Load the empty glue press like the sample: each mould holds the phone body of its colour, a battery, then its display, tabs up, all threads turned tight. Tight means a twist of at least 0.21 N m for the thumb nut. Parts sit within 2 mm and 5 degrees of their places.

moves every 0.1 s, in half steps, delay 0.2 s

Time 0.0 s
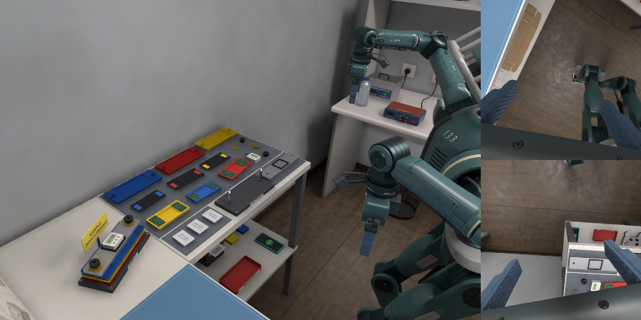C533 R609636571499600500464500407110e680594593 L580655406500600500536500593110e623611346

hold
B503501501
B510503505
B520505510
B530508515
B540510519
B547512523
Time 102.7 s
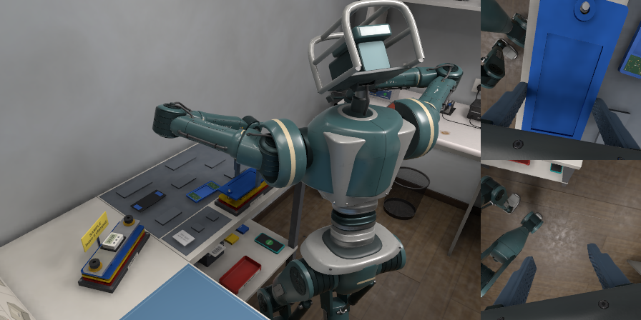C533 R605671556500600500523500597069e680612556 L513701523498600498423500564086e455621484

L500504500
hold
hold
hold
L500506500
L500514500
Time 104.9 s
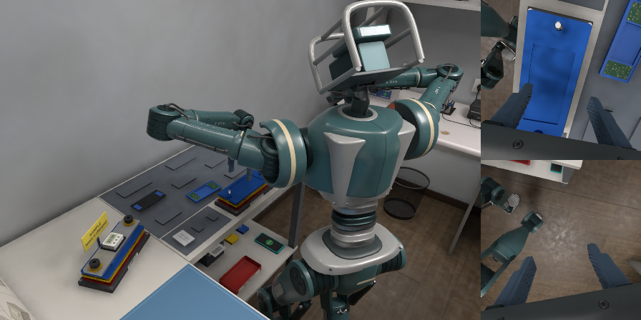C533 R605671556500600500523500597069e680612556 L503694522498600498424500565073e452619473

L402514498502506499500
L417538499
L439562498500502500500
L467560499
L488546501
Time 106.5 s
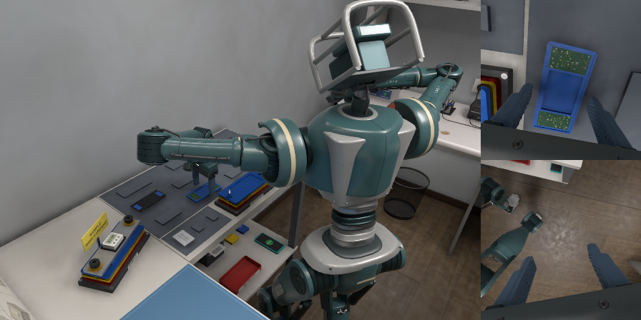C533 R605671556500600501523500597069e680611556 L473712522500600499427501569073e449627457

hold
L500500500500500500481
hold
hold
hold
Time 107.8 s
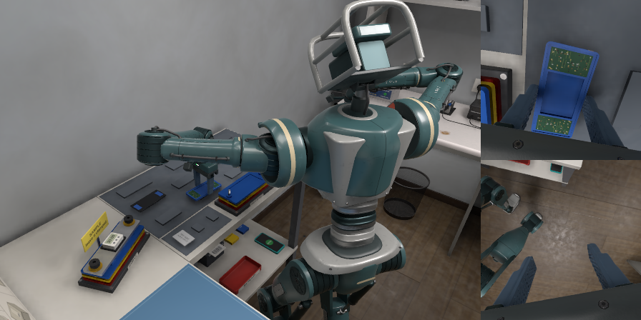C533 R605671556500600500523500597069e680611556 L473709522500600500428500569059e449627457

L569432499500496500500e503474518
L592460497500494500500
L602482497499494498500
L604496500499494498500
L599518499500494500500
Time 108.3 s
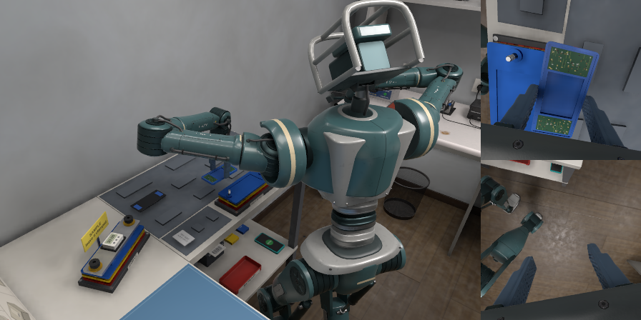C533 R605671556500600500523500597069e680612556 L491692521499600500426499567059e450621459

L586534498500494500500
L552542499
L517540500
L503526500
hold
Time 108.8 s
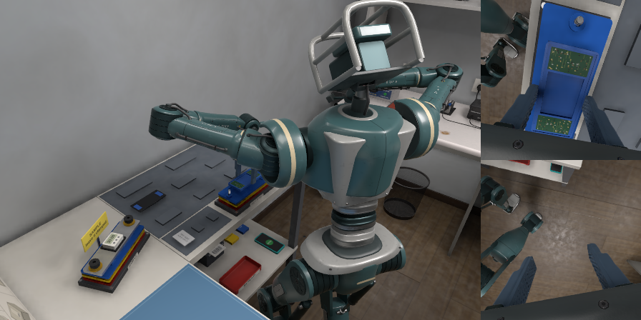C533 R605671556500600501523500597069e680612556 L512699521499600499423500564059e453620479

hold
hold
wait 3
L497500500e499490498
Le499490498
hold
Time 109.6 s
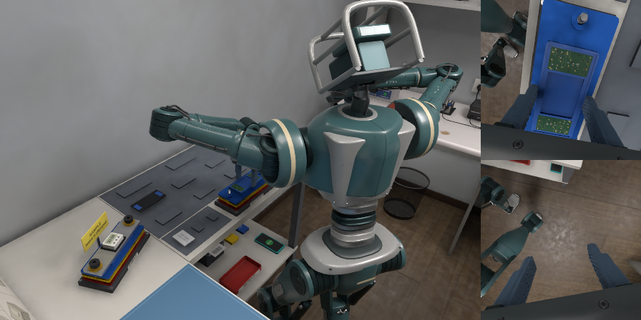C533 R605671556500600501523500597069e680612556 L512701521500600500423500564059e453622480

hold
hold
L501502502
L501504502
L501506502
L500506500
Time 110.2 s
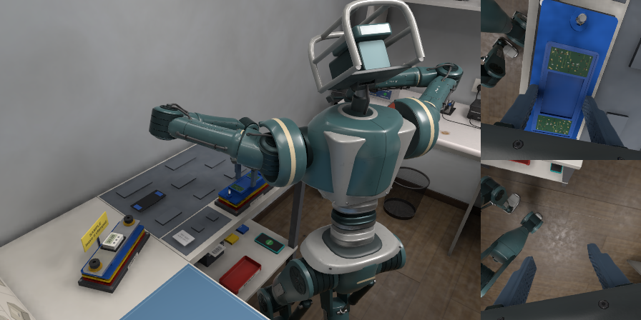C533 R605671556500600500523500597069e680611556 L511701521500600500423500564059e453621480

L500508500
L500508500
hold
L500502500
hold
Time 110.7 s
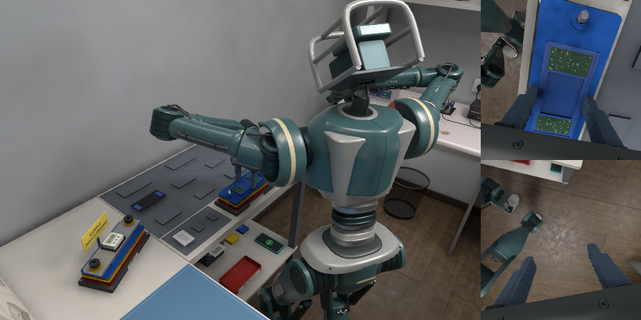C533 R605671556500600501523500597069e680611556 L511703521500600500423500564059e454622481

hold
L500500500500500500510
hold
L500498500
L499494498
L494472495
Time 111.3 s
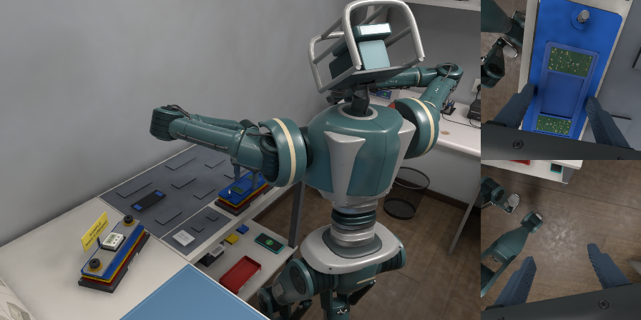C533 R605671556500600500523500597069e680611556 L511703521500600500423500564069e454622481

L483452488500500500504
L455454469
L427466452500502500500
L416482440
L415496436
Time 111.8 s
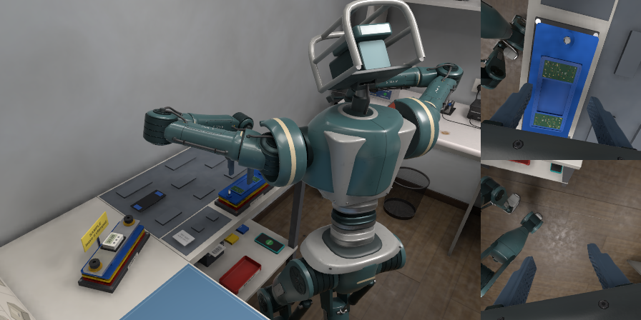C533 R605671556500600500523500597069e680611556 L504694516500600500423500564073e451620471

L418502429498502501500
L421502424
L426502418e549560364
L430502412498502501500e563564374
L439502408e576560384
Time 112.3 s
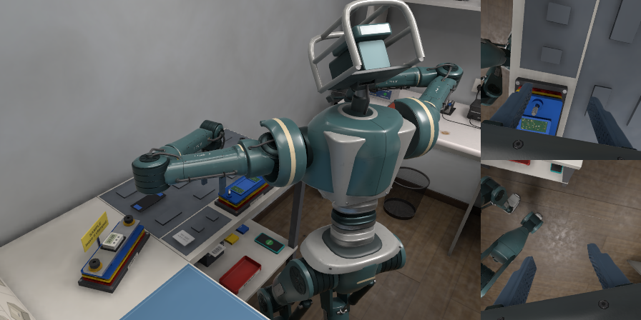C533 R605671556500600500523500597069e680611556 L482693497500600500424500565073e453630431

L447502405e584546398
L452504401498502501500e593538407
L459512404e591528425
L466542421e578514440
L476568443e554508465
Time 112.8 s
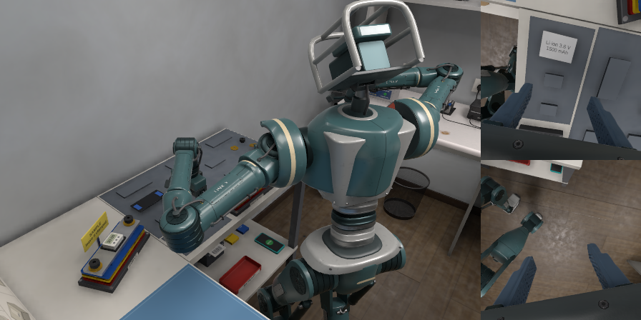C533 R605671556500600500523500597069e680611556 L466694472500600500425500566073e474645400

L487568470
L496550491500500500500
L499526498
L500508500
hold
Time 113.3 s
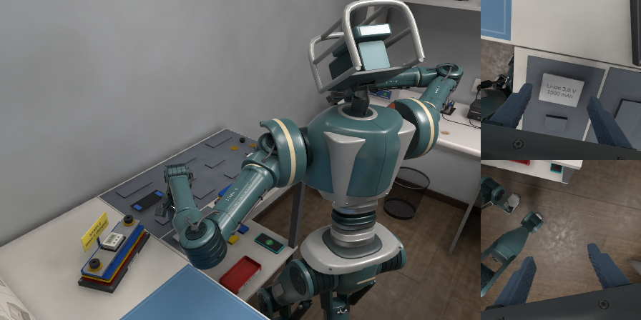C533 R605671556500600501523500597069e680611556 L462708462500600500425500567073e487648391

hold
L501510504
L502520506
L502524503e497504502
L501520502e500508503
L500510500
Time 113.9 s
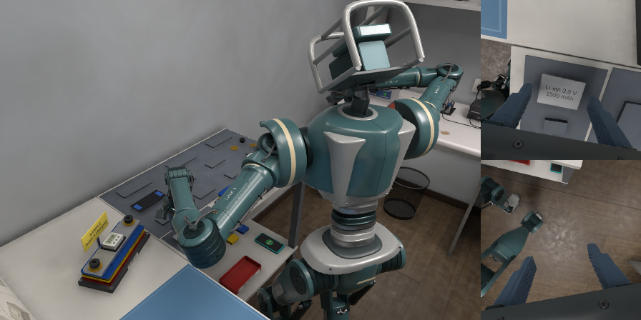C533 R605671556500600501523500597069e680611556 L462711463500600500425500567073e486647392

hold
L500500500
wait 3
L500500500500500500482
hold
hold
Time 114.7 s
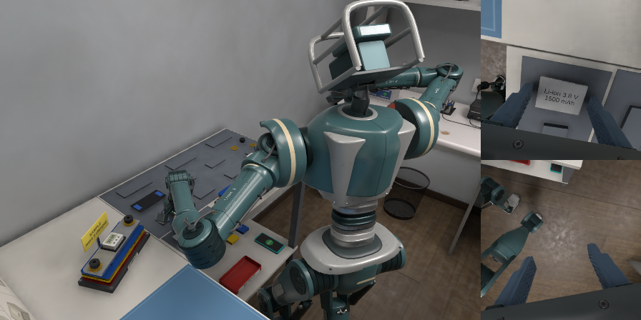C533 R605671556500600501523500597069e680611556 L462713463500600500425500566073e486648392

hold
hold
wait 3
L500474500
L501444504e500496497
L505420514e489496506
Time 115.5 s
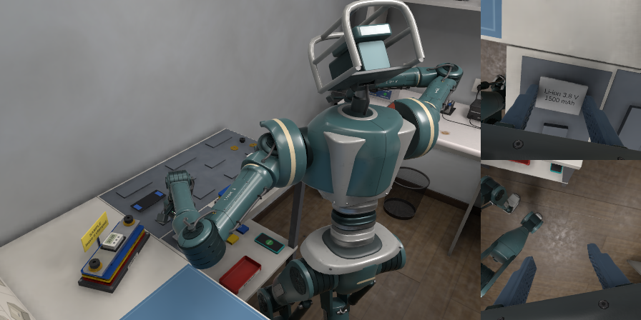C533 R605671556500600501523500597069e680611556 L462713463500600500425500566059e486648392

L511412529500504500500e471496519
L519430549500526500500e449490535
L524456567499548498500e428480554
L532478583500558500500e417472569
L541494592500558500500e414466586
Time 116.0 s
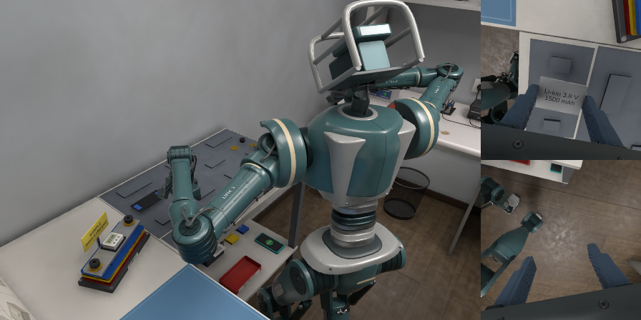C533 R605671556500600501523499597069e680611556 L465694469499600500431500572059e480647396

L550500595500560500500
L555500591500560500500
L566500586502560499500
L571500579502560499500
L576500576502562499500
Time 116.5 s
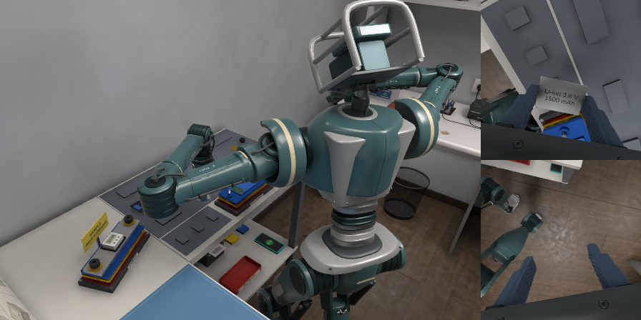C533 R605671556500600501523499597069e680611556 L477692493499600499481501598059e457635421

L581500572502562499500
L586500568502562499500e496452642
L587504560500558497500
L574516550502548499500
L556532538502538499500
